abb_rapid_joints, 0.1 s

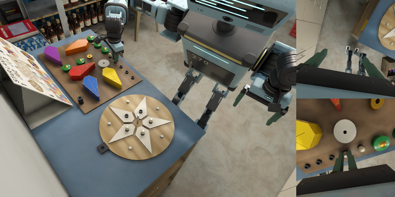R joints 130 99 -96 133 -90 92 -125, 325 -435 33, 0 0 -100, -35 -94 0, 14. L joints 157 57 -90 122 -58 104 -111, 376 251 238, 0 0 -100, 0 -100 0, 110. Torso joints 326. Base. Camera 934 151 784, -53 -30 -79, -59 80 9
T_ROB_R: MoveAbsJ [129.5,98.9,-95.9,133.4,-89.8,91.5,-125.2], vmax, fine, tool0;
T_ROB_R: g_MoveTo 13.6;
T_ROB_L: MoveAbsJ [157.2,57.4,-90.0,121.9,-58.0,104.1,-111.3], vmax, fine, tool0;
T_ROB_L: g_MoveTo 110.0;
Set_torso [326.4];
Set_base [0.0,0.0,0.0];

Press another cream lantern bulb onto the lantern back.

T_ROB_R: MoveAbsJ [130.3,98.8,-94.1,133.3,-88.1,93.5,-125.1], vmax, fine, tool0;
T_ROB_R: g_MoveTo 0.5;
Set_base [-0.1,-0.2,0.0];
